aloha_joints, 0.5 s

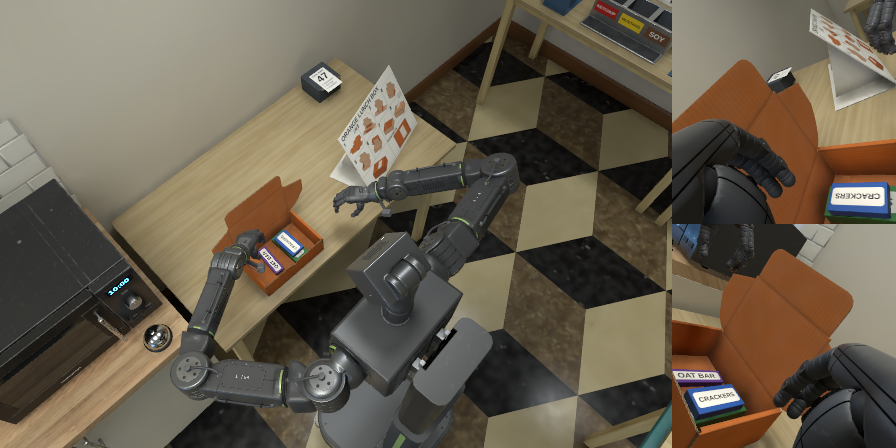R joints 31 90 -58 125 85 -11 -2, 433 -261 982, 20 32 -92, 81 48 34, 40, tips 12 13 105, 18 66 105, 3 66 105, -10 66 102, -23 67 92. L joints 79 40 -89 102 85 -37 8, 525 15 1020, -3 -26 -97, -58 79 -20, 34, tips 13 -16 104, 17 -63 105, 3 -63 105, -11 -64 102, -23 -65 92. Torso joints 780. Base. Camera -134 371 2437, 34 -35 -87, -74 -67 -2
[1.384, 0.704, -1.546, 1.775, 1.477, -0.646, 0.143, 0.42, 0.013, -0.016, 0.104, 0.017, -0.063, 0.105, 0.003, -0.063, 0.105, -0.011, -0.064, 0.102, -0.023, -0.065, 0.092, 0.540, 1.566, -1.010, 2.174, 1.490, -0.185, -0.029, 0.50, 0.012, 0.013, 0.105, 0.018, 0.066, 0.105, 0.003, 0.066, 0.105, -0.010, 0.066, 0.102, -0.023, 0.067, 0.092, 0.780, 0.000, 0.000, 0.000]

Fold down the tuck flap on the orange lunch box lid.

[1.495, 0.721, -1.444, 1.885, 1.045, -0.807, 1.027, 0.44, 0.013, -0.016, 0.105, 0.017, -0.063, 0.106, 0.003, -0.063, 0.105, -0.011, -0.065, 0.102, -0.023, -0.065, 0.092, 0.540, 1.564, -1.009, 2.174, 1.483, -0.187, -0.023, 0.50, 0.012, 0.012, 0.105, 0.018, 0.066, 0.105, 0.003, 0.066, 0.105, -0.010, 0.067, 0.102, -0.023, 0.068, 0.092, 0.781, 0.000, 0.000, 0.000]
